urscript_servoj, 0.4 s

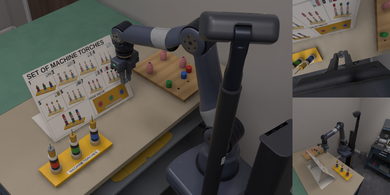R joints -17 27 78 0 75 4, 499 136 194, 1 0 -100, 23 -97 1, 21. Torso joints 520. Base. Camera -514 693 1147, 62 -40 -67, -54 -84 0
servoj([-0.3020, 0.4723, 1.3578, -0.0068, 1.3010, 0.0721])
rq_move(207)
set_torso([0.520])
set_base([0.000, 0.000, 0.0000])

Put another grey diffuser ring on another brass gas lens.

servoj([-0.5134, 0.4865, 1.3142, -0.0010, 1.3339, 0.1422])
rq_move(255)
set_base([0.000, 0.000, 0.0001])
